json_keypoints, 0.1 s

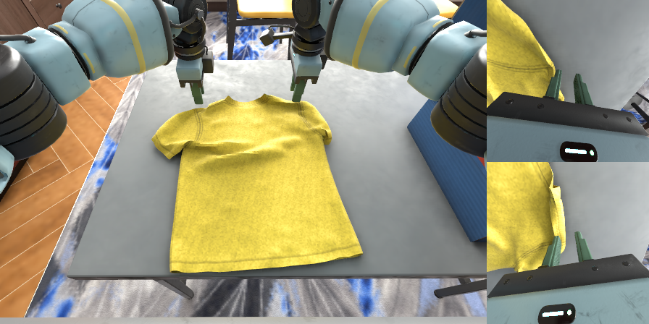R 708 -133 34, 9 0 -100, 100 1 9, 28. L 703 111 30, 10 1 -99, 99 0 10, 25. Base. Head 0 54. Camera 218 0 417, 58 0 -81, 0 -100 0
{"right": {"points": [697.2, -133.0, 153.9, 684.7, -133.3, 32.2, 732.1, -132.8, 36.7]}, "left": {"points": [690.8, 109.5, 149.6, 725.0, 110.7, 32.5, 680.7, 110.5, 28.0]}, "base": [0.0, 0.0, 0.000], "head": [-0.002, 0.950]}

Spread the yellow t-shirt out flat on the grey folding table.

{"right": {"points": [692.7, -133.0, 179.5, 675.8, -133.2, 57.4, 732.2, -132.7, 62.7]}, "left": {"points": [689.9, 111.6, 175.2, 728.6, 112.7, 58.5, 675.4, 112.4, 53.1]}, "head": [-0.001, 0.948]}
